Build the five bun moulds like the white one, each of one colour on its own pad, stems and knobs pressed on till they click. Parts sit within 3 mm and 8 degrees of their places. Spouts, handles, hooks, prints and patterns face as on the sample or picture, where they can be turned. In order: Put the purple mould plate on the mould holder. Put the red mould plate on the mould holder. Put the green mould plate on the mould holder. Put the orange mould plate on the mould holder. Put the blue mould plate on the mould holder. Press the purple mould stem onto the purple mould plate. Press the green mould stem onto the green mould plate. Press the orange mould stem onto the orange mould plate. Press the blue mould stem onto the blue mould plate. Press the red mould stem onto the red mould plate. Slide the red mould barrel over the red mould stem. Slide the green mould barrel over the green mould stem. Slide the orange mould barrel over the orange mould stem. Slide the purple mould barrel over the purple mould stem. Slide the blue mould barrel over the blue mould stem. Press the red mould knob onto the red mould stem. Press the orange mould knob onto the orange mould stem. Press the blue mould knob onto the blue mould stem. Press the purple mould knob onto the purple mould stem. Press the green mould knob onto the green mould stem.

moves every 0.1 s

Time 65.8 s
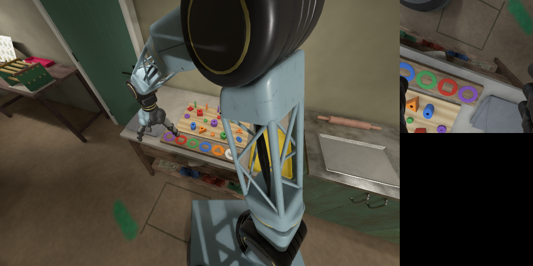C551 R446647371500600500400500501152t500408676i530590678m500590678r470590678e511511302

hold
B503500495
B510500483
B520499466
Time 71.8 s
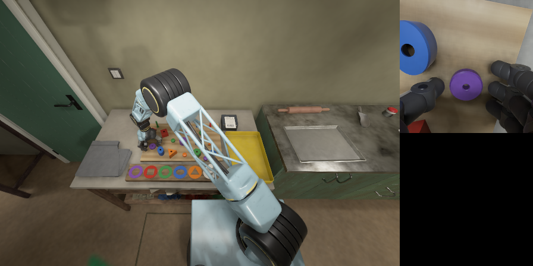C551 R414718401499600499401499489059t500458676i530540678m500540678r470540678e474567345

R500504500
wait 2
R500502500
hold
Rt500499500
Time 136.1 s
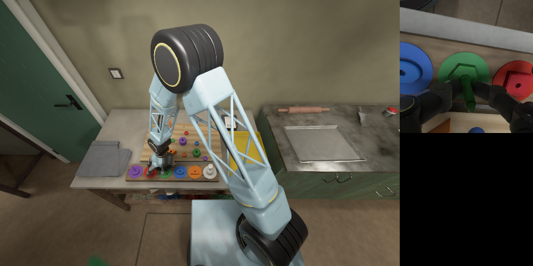C551 R444710352489599498401489490012t500483674i530595676m500518677r470595676e492535331

Rt500490501i500519490m500507501r500517491
Rt500493501i500520488m500505501r500521487
R500498500t500496501i500515490r500518487
R500491501i500511491r500510492
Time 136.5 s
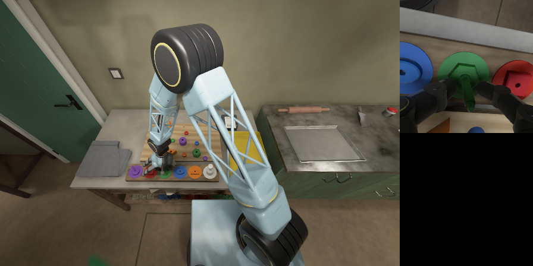C551 R444709352489599498401489490025t500475675i530618663m500523678r470619662e492535331

R500483506i500509493r500507494e507489491
R500477519r500504496e513489494
R499476532r500503497e517492502
R499481544500500500500i500504496r500502498e516499511
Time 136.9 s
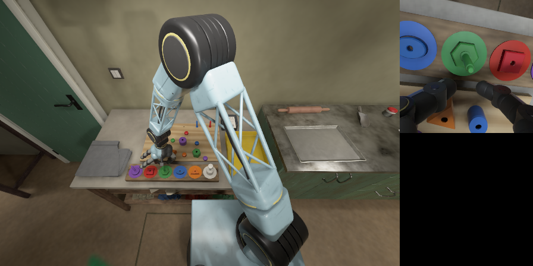C551 R444700362489599498401489490025t500474676i530622660m500523678r470623658e497531329

R498487549e512505518
R497493552i500504496e509511521
R498495553i500503497e507514522
R499498553501500500500e506516522
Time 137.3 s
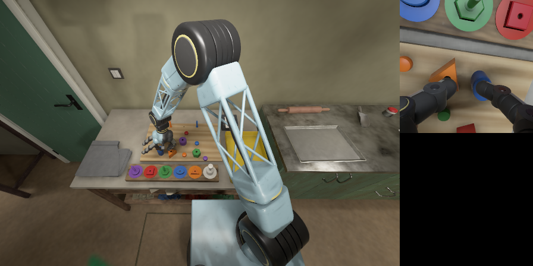C551 R443697381489599498401489490025t500474676i530621660m500523678r470624657e501535337

R498499553
R497500553i500503497
R498499553
R498500552i500503497
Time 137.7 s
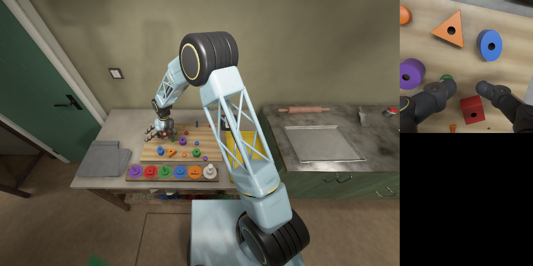C551 R442696403490599498401490489025t500474676i530620662m500523678r470624657e504543347

R498500552501500500500i500503497
R497500552i500503497
R498500553i500503497
R498501553501500500500i500503497
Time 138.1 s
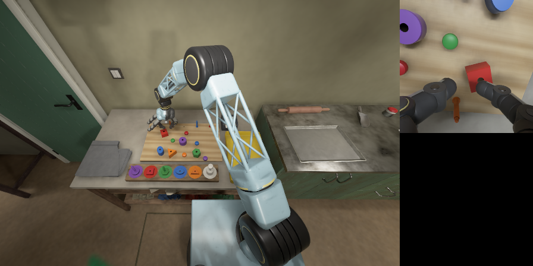C551 R442696428490599499401490489025t500474676i530617664m500523678r470624657e504554357

R498502552
R497504549
R498506542501500500500
R499509528
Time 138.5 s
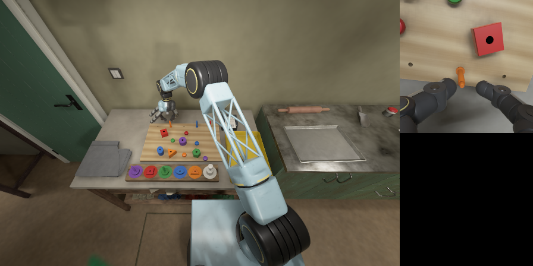C551 R441698448491600499401490489025t500474676i530616665m500523678r470624657e504569366

R499510514i500506495
R500506504
hold
Ri500505496
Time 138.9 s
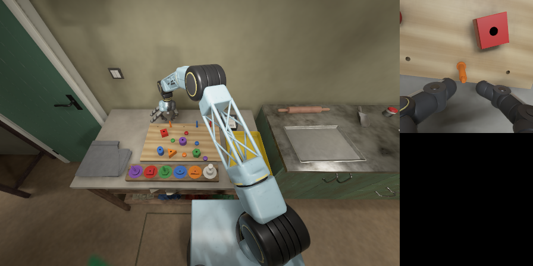C551 R441701450490600499401490489025t500474676i530618662m500523678r470624657e503573368

R500500500i500505496
R500502500t500502500i500506495m500499500
R500507500m500497499
R501513500t500507498i500499501m500489497r500496504
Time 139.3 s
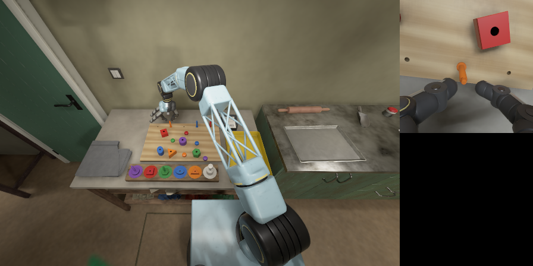C551 R441703450490600499401490489022t500476676i530623658m500521677r470624657e503573368

R501519500t500500501i500501499m500501500r500501500
R501522500t500505499i500499500m500494499r500498502
R501523499t500498501i500502498m500504502r500501499
R500520500i500504496r500502498
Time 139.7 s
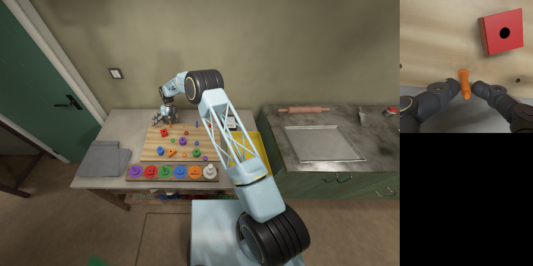C551 R441712450491600499401491489017t500478675i530620661m500518677r470621660e502579370

R500515500i500503497
R500509500i500505496
R500504500
hold
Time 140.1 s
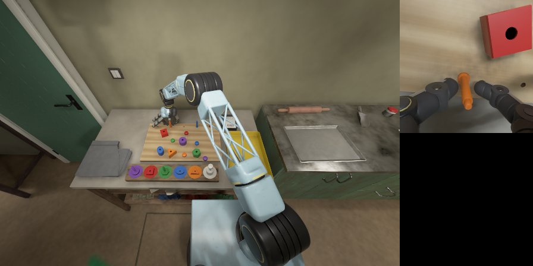C551 R441715450490600499401490489021t500477676i530623659m500521678r470622659e502582371

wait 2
Rt500502500i500501499m500498500
R500500499500499500500t500505500m500495500
hold
R501499500500501500500t500505500i500502498m500495500
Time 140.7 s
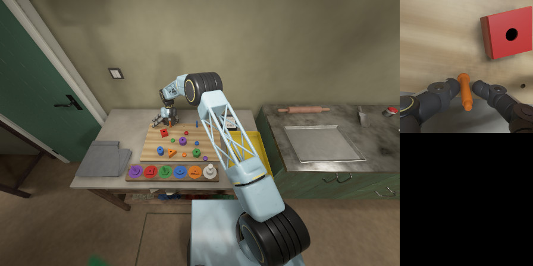C551 R441715450490600499401490488014t500480676i530622659m500517678r470622659e502582371

Rt500505500m500495500
R500500500t500505500m500495500
Rt500504499i500502498m500494498r500502498
Rt500511495i500499501m500482492r500499501
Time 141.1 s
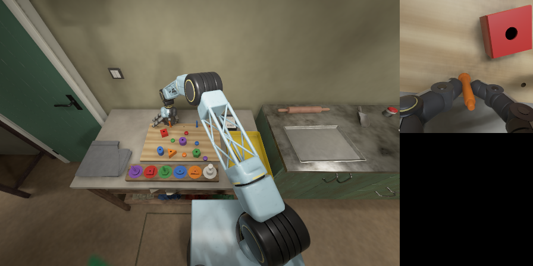C551 R441715450490600499401490489008t500483676i530622660m500515679r470622659e502582371

R500499500t500518491i500496504m500471485r500495504
R500491500t500520490i500493506m500469483r500492506
R501481498t500521490i500492506m500468483r500491507e500485494
R506470489500499500500i500492506r500492506e504471489
